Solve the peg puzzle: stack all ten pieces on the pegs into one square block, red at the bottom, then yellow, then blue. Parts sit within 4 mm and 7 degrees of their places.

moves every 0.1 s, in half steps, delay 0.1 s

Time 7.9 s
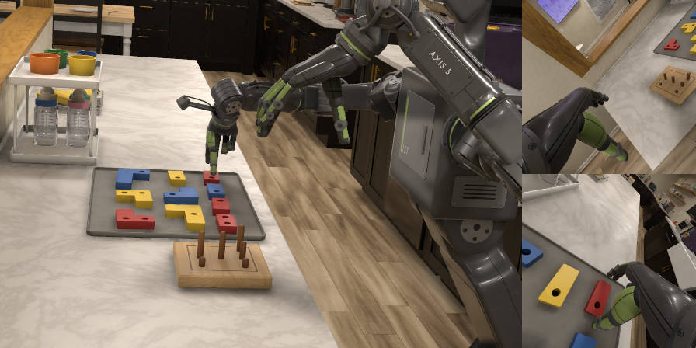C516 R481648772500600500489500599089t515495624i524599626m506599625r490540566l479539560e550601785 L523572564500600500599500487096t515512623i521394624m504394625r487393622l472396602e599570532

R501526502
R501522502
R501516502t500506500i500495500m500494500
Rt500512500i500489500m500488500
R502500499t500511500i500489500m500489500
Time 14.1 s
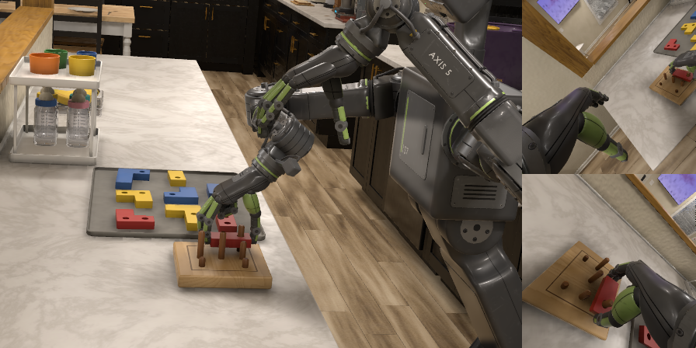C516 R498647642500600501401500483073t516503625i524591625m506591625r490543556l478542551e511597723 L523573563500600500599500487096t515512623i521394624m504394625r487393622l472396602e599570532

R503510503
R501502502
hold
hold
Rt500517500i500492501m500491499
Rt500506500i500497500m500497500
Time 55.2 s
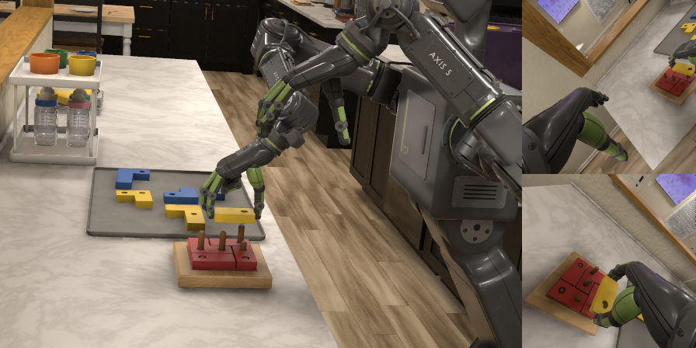C516 R498633642500600500401500484073t515503625i524591626m507591625r490542556l478542551e513561719 L523573563500600500599500487096t515512623i521394624m504394625r487393622l472396602e599570532

R495504504499502498500
R498508504
R500510503
R501510502
R503510503
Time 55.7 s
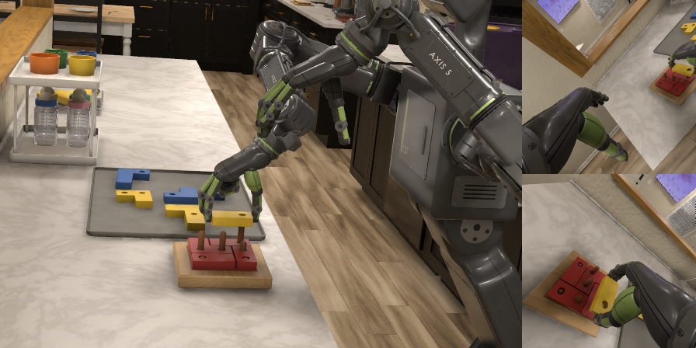C516 R498635642501600500401501485073t515503625i524591626m507591625r490542556l478542551e512562720 L523573563500600500599500487096t515512623i521394624m504394625r487393622l472396602e599570532

R503514503
R503518503
R501522502
R501526502
R501526502
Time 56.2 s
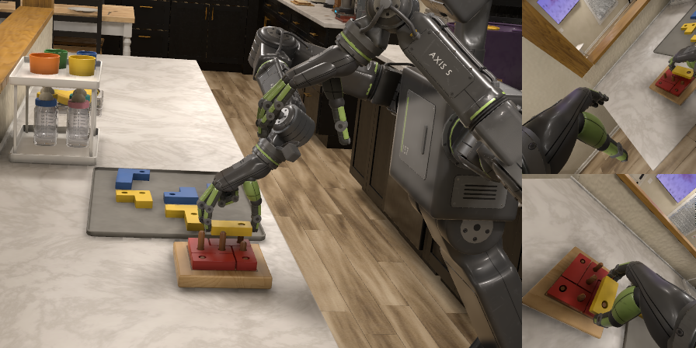C516 R498641642501600500401501485073t515503625i524591626m507591625r490542556l478542551e512565719 L523573563500600500599500487096t515512623i521394624m504394625r487393622l472396602e599570532

R503520503
R503510503
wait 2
Rt500516500i500492500m499492499
Rt500505500i500497500m500497500
Rt500499500i500501500m500501500
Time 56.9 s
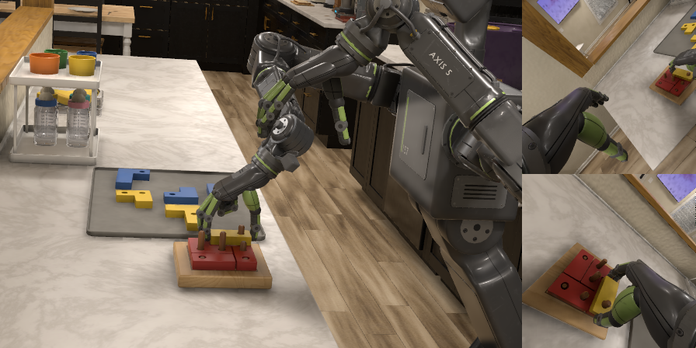C516 R498644642501600500401501485073t515503625i524591625m506591625r490542556l478542551e511568718 L523573563500600500599500487096t515512623i521394624m504394625r487393622l472396602e599570532

Rt500497500i500503500m500503500
Ri500504500m500504500
hold
R503496503t500499500r500498502l500499502
R503482503t500499500r500498506l500499503e503486500
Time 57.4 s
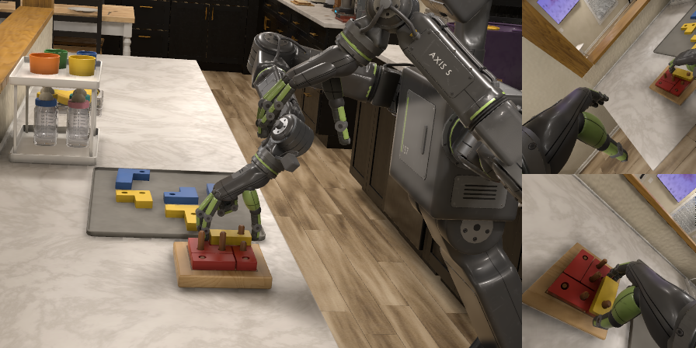C516 R498644642501600500401501485081t515499625i524595625m506595625r490542556l478542551e511568718 L523573563500600500599500487096t515512623i521394624m504394625r487393622l472396602e599570532

R501464504t500505500i500494500m500494500r500498509l501498508e505474503
R495440512t500511500i500488500m500488500e509464519
R485430526t500511500i500488500m500488500e510464536
R463452561500498500500t500510500i500490500m500490500e512476569
R439480592500496500500t500503500i500495500m500495500e516492595
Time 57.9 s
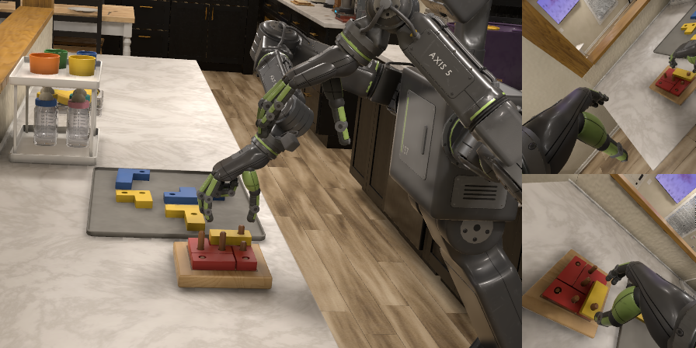C516 R496634644501600499401501485062t515508625i524584625m506585625r490540565l479539559e513561722 L523573563500600500599500487096t515512623i521394624m504394625r487393622l472396602e599570532

R428498610t500503500i500497500m500497500
R428502610500498500500t500498500i500499500m500499500
R430502608t500505500i500497500m500497500
R430500608501496502500t500503500i500499500m500499500e534512582
R431500607t500507499i500497499m500497499l500500499e533510569
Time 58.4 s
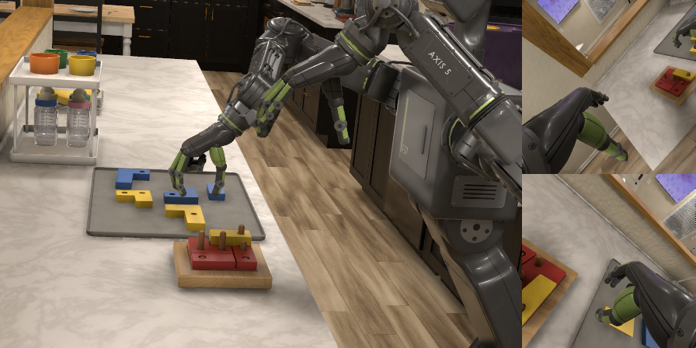C516 R476632674501600499402501482049t515514625i524578625m506578625r490540566l479539559e520564753 L522573564500600500599500487096t515512623i521394624m504394625r487393622l472396602e600570532

R428500607t500500499i500501500m500501500l500500501e532514562
R430502608500498500500t500499500l500500501e530516553
R428504610500496500500e527516543
R431508604500496503500i500501500
R438518596
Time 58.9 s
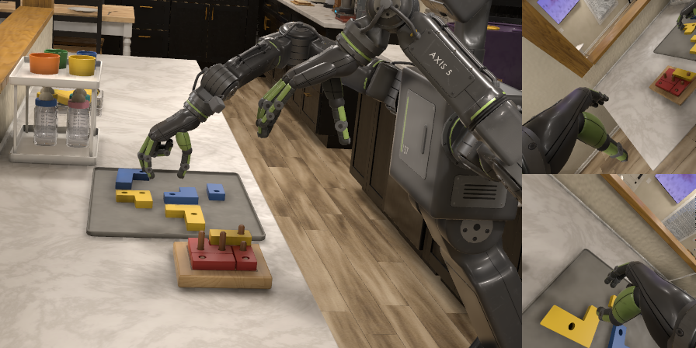C516 R458633699501600500402501479048t515515624i524578625m506578625r490540566l479539560e527567765 L523573563500600500599500487096t515512623i521394624m504394625r487393622l472396602e600570532

R455542570501498502500
R473560542
R489558518
R498542504e491516492
R503522500e495504494
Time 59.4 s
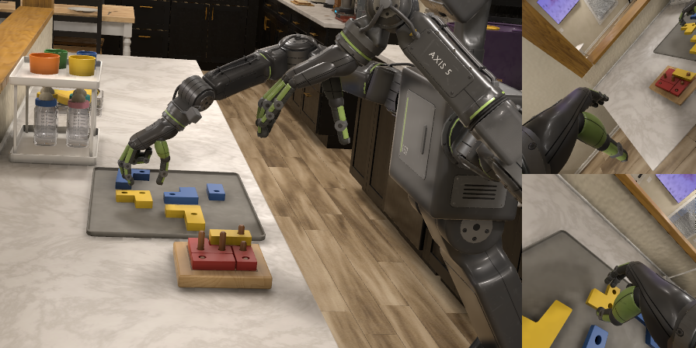C516 R447646715500600500402500478049t515515624i524579625m506579625r490540566l479539560e527575768 L522573564500600500599500487096t515512623i521394624m504394625r487393622l472396602e600570532

hold
R503498500
hold
hold
hold
R502498499
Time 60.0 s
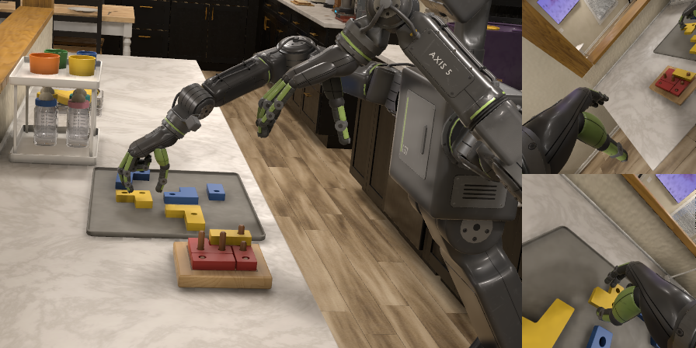C516 R447647715500600500402500478049t515515624i524579625m506579625r490540566l479539560e527575767 L523573563500600500599500487096t515512623i521394624m504394625r487393622l472396602e600570532

hold
hold
R503498500
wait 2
R503508503
R503520503
